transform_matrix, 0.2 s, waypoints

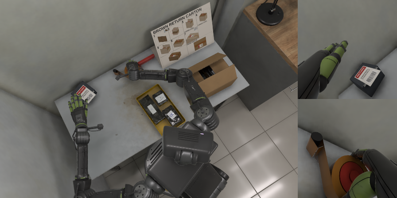R 622 -259 39, 1 0 -100, 83 -55 1, 96, tips 16 -4 125, 21 111 120, 3 112 121, -13 109 120, -28 107 101. L 609 133 210, 39 -24 -89, -77 45 -46, 29, tips 56 -104 74, 27 -143 97, 4 -153 102, -18 -145 98, -40 -123 85. Base. Camera 58 78 1482, 23 -18 -96, -76 -65 -6
right matrix: 0.550 0.835 0.009 0.622 0.835 -0.551 0.000 -0.259 0.004 0.007 -1.000 0.039; gripper: 0.096; thumb: 0.016 -0.004 0.125; index: 0.021 0.111 0.120; middle: 0.003 0.112 0.121; ring: -0.013 0.109 0.120; little: -0.028 0.107 0.101
left matrix: -0.506 -0.767 0.394 0.609 -0.862 0.448 -0.236 0.133 0.004 -0.459 -0.888 0.210; gripper: 0.029; thumb: 0.056 -0.104 0.074; index: 0.027 -0.143 0.097; middle: 0.004 -0.153 0.102; ring: -0.018 -0.145 0.098; little: -0.040 -0.123 0.085
base: 0.000 0.000 0.000

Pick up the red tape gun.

right matrix: 0.550 0.835 0.011 0.618 0.835 -0.550 0.000 -0.257 0.006 0.010 -1.000 0.067; gripper: 0.085; thumb: 0.016 0.028 0.126; index: 0.020 0.094 0.125; middle: 0.004 0.101 0.123; ring: -0.012 0.103 0.122
left matrix: -0.509 -0.768 0.390 0.609 -0.861 0.450 -0.238 0.133 0.007 -0.457 -0.890 0.210; gripper: 0.028; thumb: 0.056 -0.105 0.074; index: 0.026 -0.143 0.097; middle: 0.005 -0.152 0.102
